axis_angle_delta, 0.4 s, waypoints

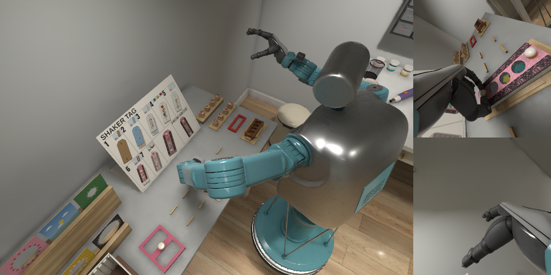R 502 58 423, 52 85 5, 80 -51 33, 96, tips 15 -12 123, 21 106 124, 4 106 125. L 362 434 24, 20 13 -97, -52 85 1, 8, tips 16 -30 107, 20 -61 108, 7 -45 63. Base. Camera -120 711 975, 50 -36 -79, -58 -82 0

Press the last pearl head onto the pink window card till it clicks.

right position: 0.0 0.0 0.0
left position: 0.0 -0.7 2.3; rotation: 0.81 -0.59 0.03 0.5; gripper: 1.6; thumb: 0.1 0.4 0.0; index: -0.1 -0.7 0.0; middle: 0.0 0.1 0.9
base: 0.0 0.0 0.0
